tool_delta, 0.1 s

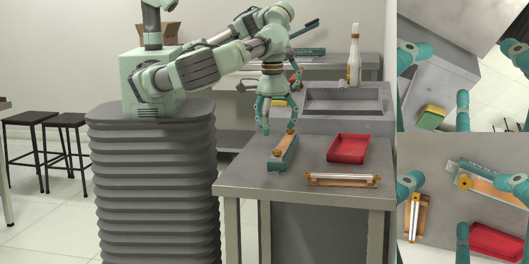R 193 349 1328, 0 100 0, 45 0 90, 84, tips 0 -55 147, 41 23 146, -41 23 146. L 271 295 1668, 0 100 0, -75 0 -66, 82, tips 0 55 147, 40 -23 146, -40 -23 146. Base. Camera 483, -1 26 97, 100 5 0

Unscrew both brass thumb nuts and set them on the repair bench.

R497506517500499506481t500508500i490494490m510494490 L527519529500500535481t500491500i490506489m510506489 B500500500
